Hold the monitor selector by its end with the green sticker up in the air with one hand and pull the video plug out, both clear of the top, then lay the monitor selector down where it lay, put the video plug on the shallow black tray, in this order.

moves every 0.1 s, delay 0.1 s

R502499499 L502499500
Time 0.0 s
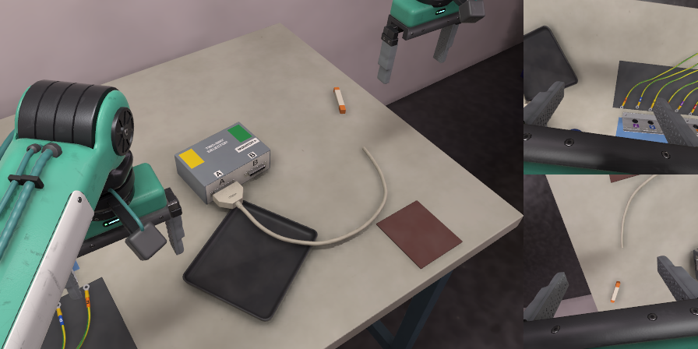C547 R567625425501600500412500452110e656587403 L466623329500600500413500451110e456582237

R500500498500499501500 L503500503500502500500
R497501497501498502497 L504502509501504500500
R493503493503496503500 L506505519502508500500
R488504488504494505496 L509509529504512500500
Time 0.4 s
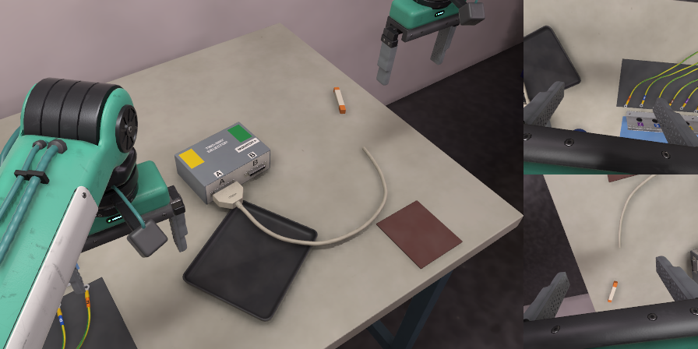C547 R566625424499600501414499450107e656588403 L466624332500600501411501455110e456582239

R483506485505491506500 L511511536505516499500
R479507483506490507497 L512512539505517499500
R478508481506489508500 L513512540505517499500
R478508480506489508497 L514512541505518499500
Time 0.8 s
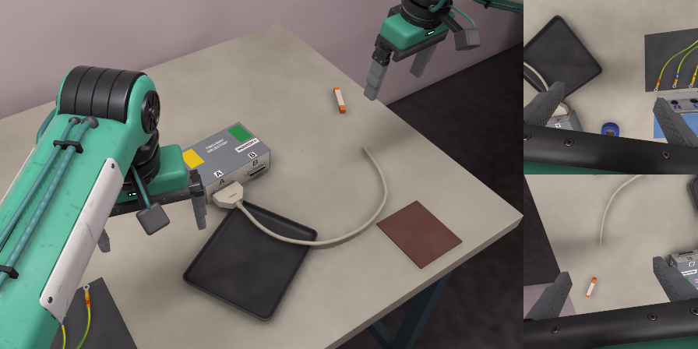C547 R556629416488599509423496437100e654591402 L471630350503600507402505480110e456584254

R478507480506489508500 L513512541505518500500e505505535
R478507480506489509497 L513512541506518500500e507504535
R478508480506489509500 L513513541506518499500
R478508480506489508496 L513512541505518499500
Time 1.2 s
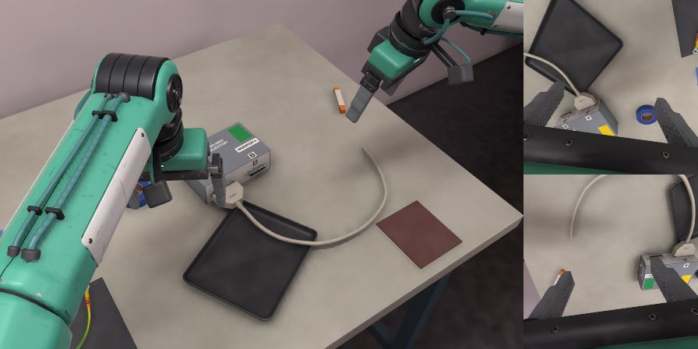C547 R546633408474595514435494425094e652596402 L476636368508599513401507508110e459587268

R477505481507489508500 L513511541506517499500
R478507479507489508497 L513513540506517500500
R478507479506489508500 L513513540506518500500
R477507480506489508497 L513512541505518499500
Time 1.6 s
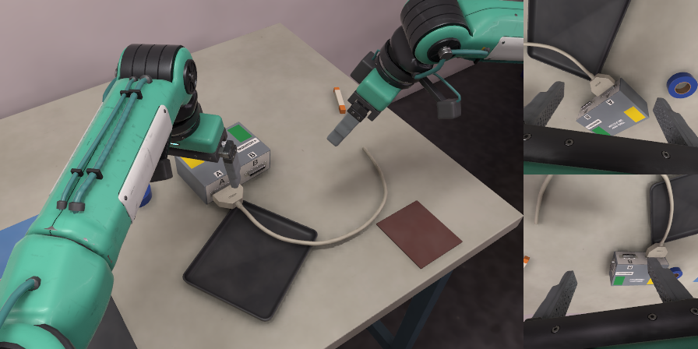C547 R536636399461590518449495414087e649599401 L482642386513598518406506534110e464591283

R477507480506489509500 L513513540505517499500e520509538
R478507479506489509497 L513513540506517500500
R480506480506490508500 L513513540506518500500
R482507482505491507500 L513514539505518500500
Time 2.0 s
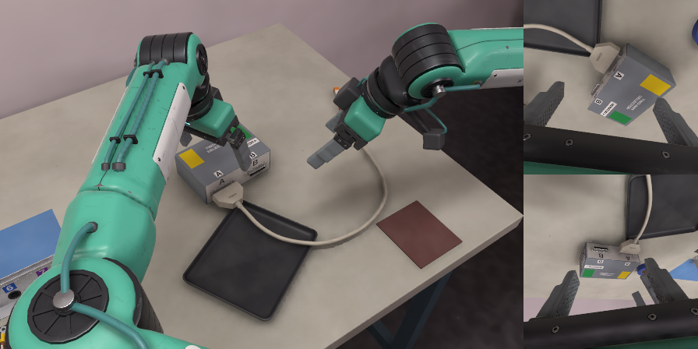C547 R526639391447583519463498407081e645602400 L487647403520596520419505559110e473595298

R486503487504493505500 L512512538505517499500
R491502491503495504500 L512511537505516499500
R496500495 L510510529504513500500
L508506519503509501500
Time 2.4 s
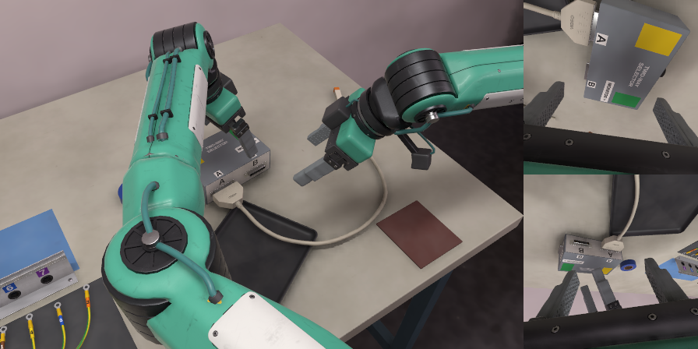C547 R521641387441579518471500404081e643604399 L492653419527594520435502576110e487599314

L504502509502504500500
L502500503502501500500
hold
hold
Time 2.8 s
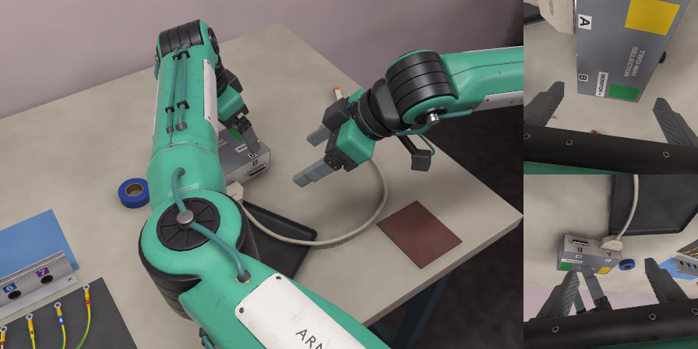C547 R521640387441579518471500404081e643604399 L493654422527594521438500579110e490600317

R501499499
hold
L501498498
R501498498 L501497497
hold
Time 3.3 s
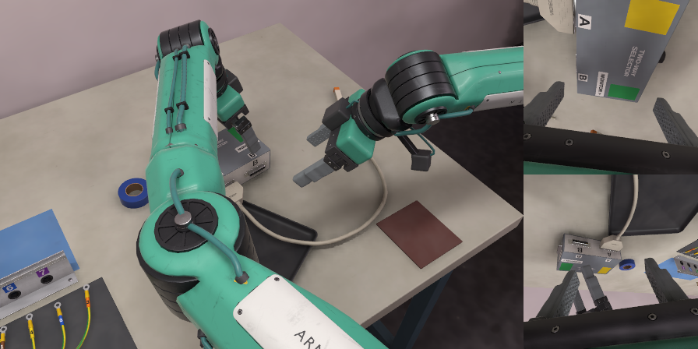C547 R521640387441579518471500404081e643604399 L493653422527594522438500579110e489600316

hold
hold
L505502502
L508506504
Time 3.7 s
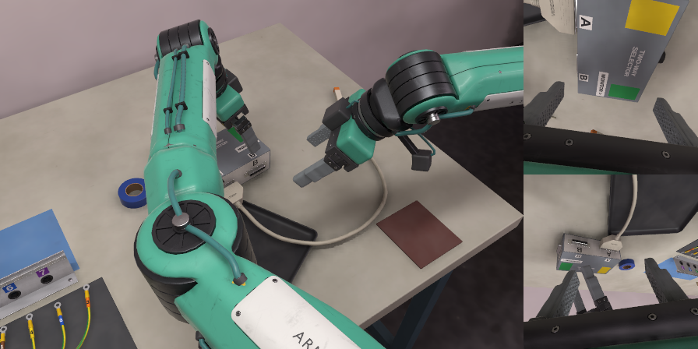C547 R521640387441579518471500404081e643604399 L493654422527594522438500579110e490600317

L509512505499501501500
L509516505
L509518504
L507517502
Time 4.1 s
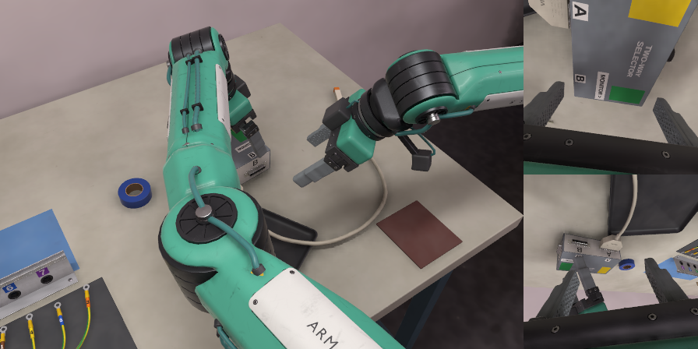C547 R521640387441579518471500404081e643604399 L496660425527594520439500579110e495603321

R501499499 L505514501
L504510500
L504505500
hold
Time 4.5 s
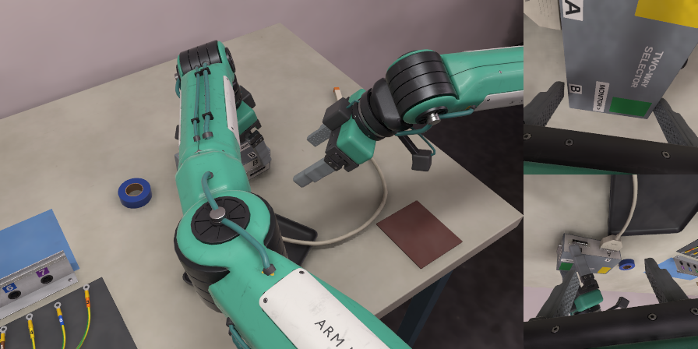C547 R521640387441579518471500404081e643604399 L498665426527594520439500579110e497605322

hold
hold
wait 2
L501498497
hold
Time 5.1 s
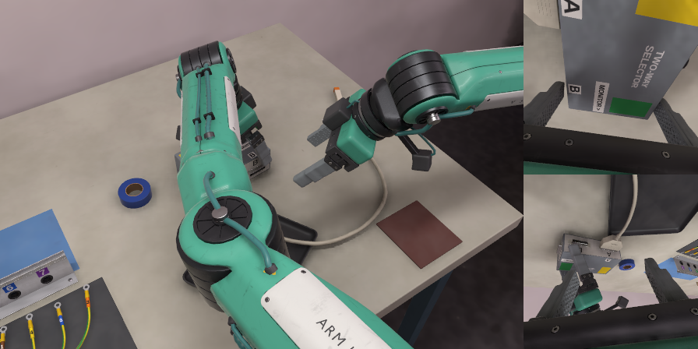C547 R521640387441579518471500404081e643604399 L498665426527594521439500579110e497605322

L500499498
hold
hold
L501499498500499500460
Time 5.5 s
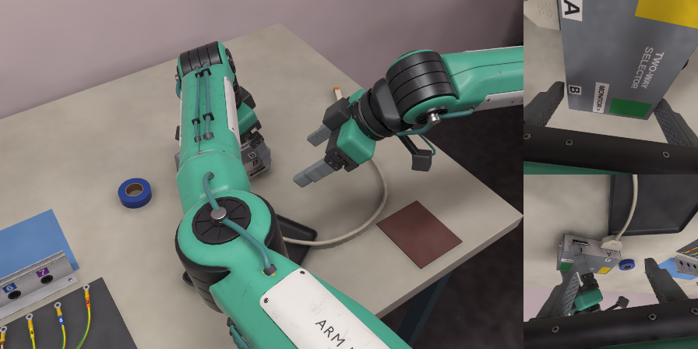C547 R521640387441579518471500404081e643604399 L498665426527594521439500579110e497605322

L501498498500499500460
L501499497500500500460
L501498498500500500490
L501498498500500500490
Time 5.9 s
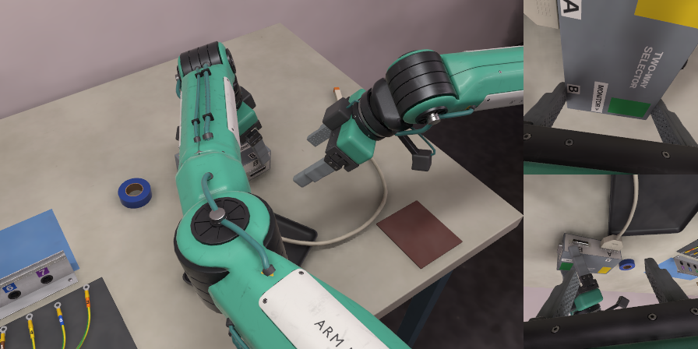C547 R521640387441579518471500404081e643604399 L498665426527594521438500579100e497605322

L501494498500500500490
L501489498
L501480497500499500500e497489501
L500473495500497501500
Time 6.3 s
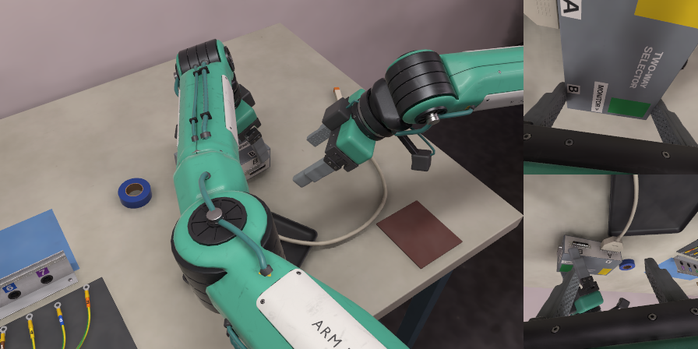C547 R521640387441579518471500404081e643604399 L498663426527594521438500579100e497605321

L497471491500493501500
L496474488500489500500
L494480486499485500500
L494484485499483500500
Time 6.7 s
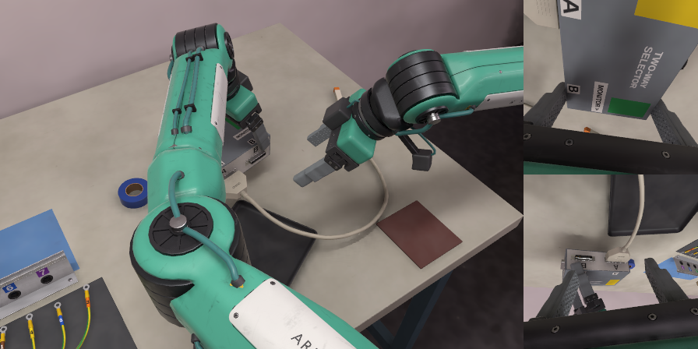C547 R521640387441579518471500404081e643605399 L496653421523594525426500567100e486599313

L494487483499483500500
L494487483499484500500
L494487484500484501500e486491484
L495487484499484501500e489490488
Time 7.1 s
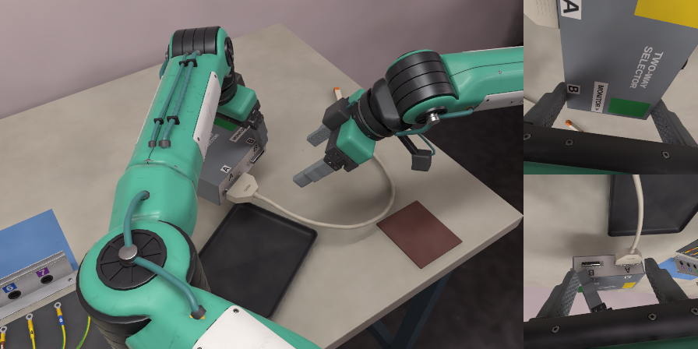C547 R521640387441579518471500404081e643605399 L493648415516594531411500547100e477596304

L496489486499487500500e492493490
L496491489499489500500e495495494
L497494492499493500500e498498498
L499494495499496500500e500498500
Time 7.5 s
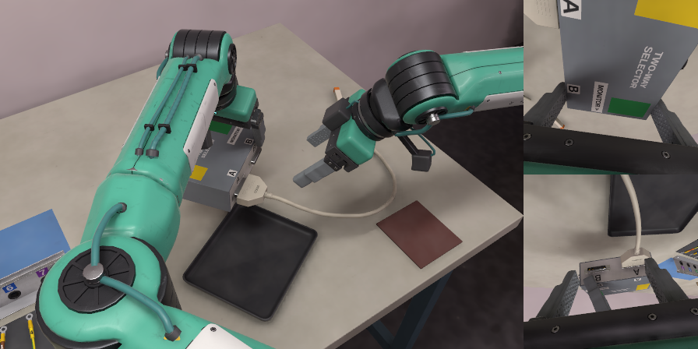C547 R521640387441579518471500404081e643605399 L491646411511594533405500532100e474594300

L501496497499498500500e502499503
Le503500505
hold
hold
hold
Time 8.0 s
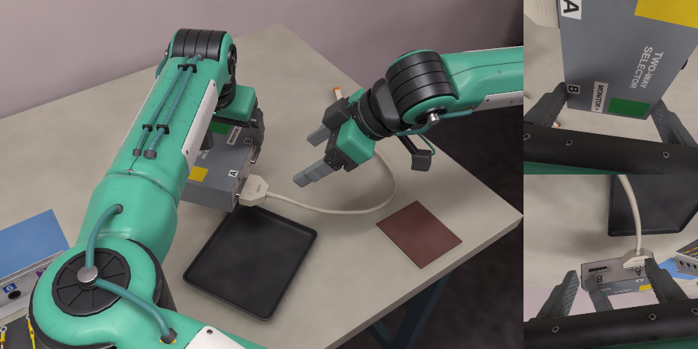C547 R521640387441579518471500404081e643605399 L491645410510594533404500529100e473593299

hold
hold
L502497499
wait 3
R495500497
R488502494
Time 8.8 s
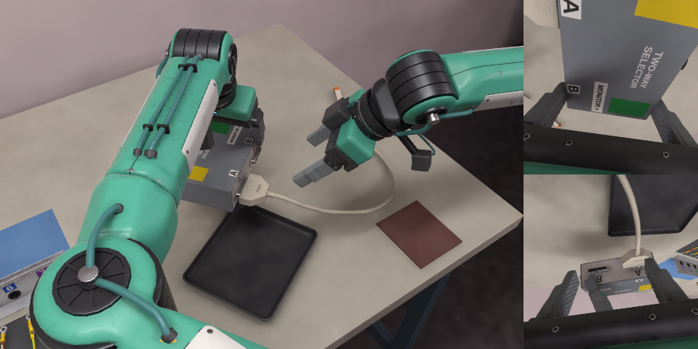C547 R521640387441579518471500404081e642605399 L491645410510594533404500529100e473593299

R478504490
R470506488501500500500
R466508488
R468510490501501500500
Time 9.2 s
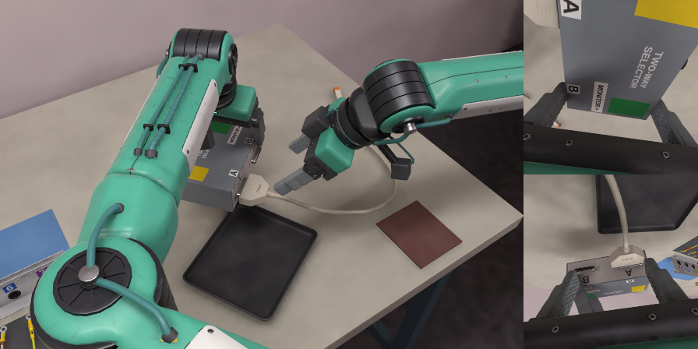C547 R510643383441579518471500404081e630606395 L491645410510594533404500529100e473593299

R477513495
R485515500500500500500
R491513503
R493510502
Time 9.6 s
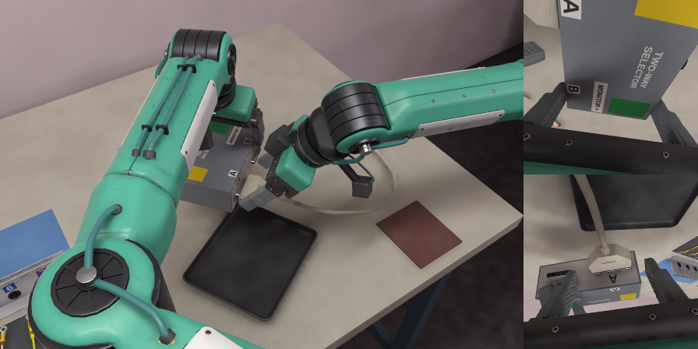C547 R500649382442579519470501405081e623608391 L491645410510594533404500529100e473593299

R497505501e495508496
hold
hold
hold
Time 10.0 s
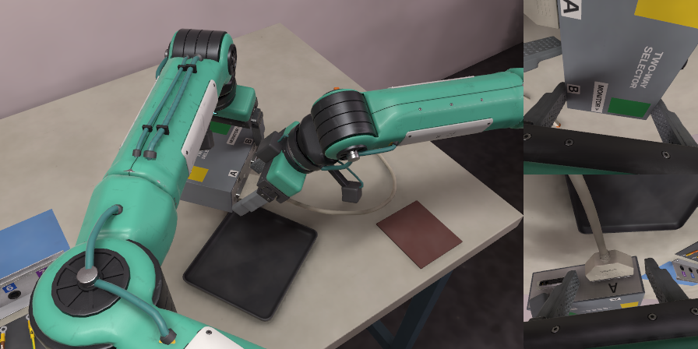C547 R498652382442579519470501405081e622610391 L491645410510594533404500529100e473594299

hold
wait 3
R502498500500500500460
R502498500500500500460
R502498500500500500460
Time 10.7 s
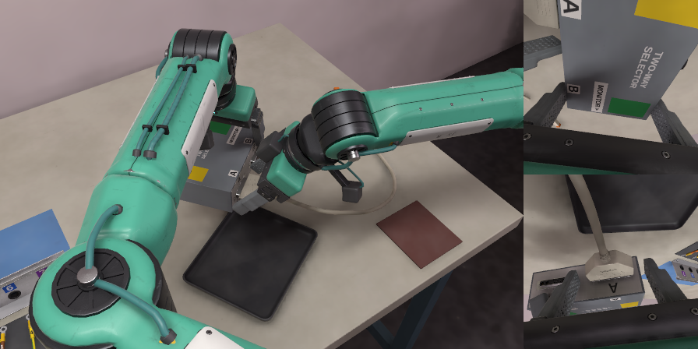C547 R498651383442579519470501405058e622610391 L491645410510594533404500529100e473594299

R501499499500500500490
R503499499500502500490
R506499498500504501490
R509499497500505501500
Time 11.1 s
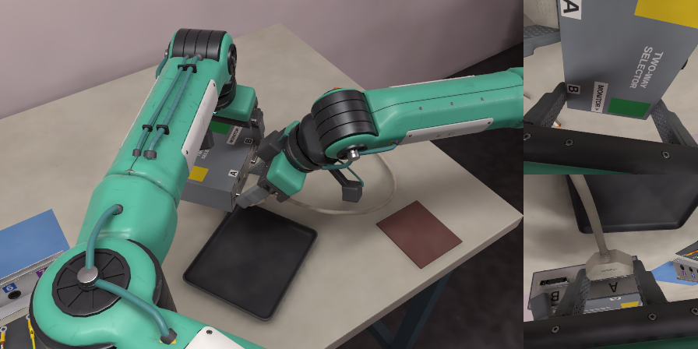C547 R498651382442579520469501405053e622610391 L491645410511594533404501530100e473594299

R510499496500506500500 L500497499499500501500
R509499496500502499500
R508499497500495498500
R508499497500490498500
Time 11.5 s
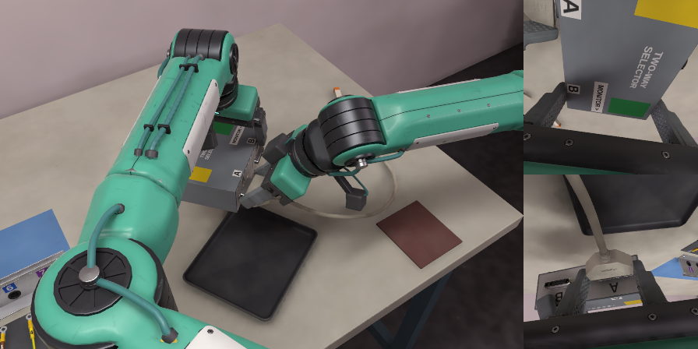C547 R500651382442578523465501406053e624610391 L492646410511594532404502527100e473594299

R508499497500488499500
R509499496500491499500
R510499495499497499500
R511498496500503499500
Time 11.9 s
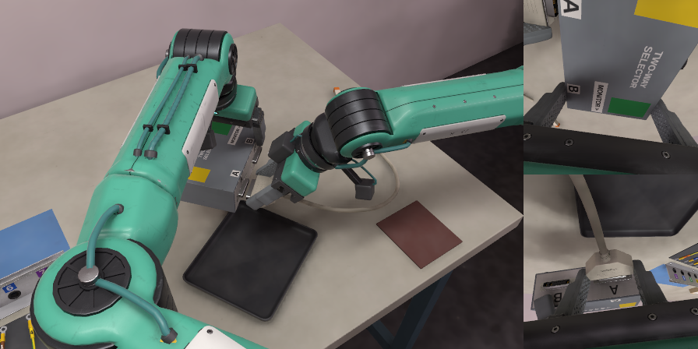C547 R502651381440579515477501403053e627610393 L491645410510594532404501529100e473594299

R514499494500506500500
R513499495500506500500
hold
hold
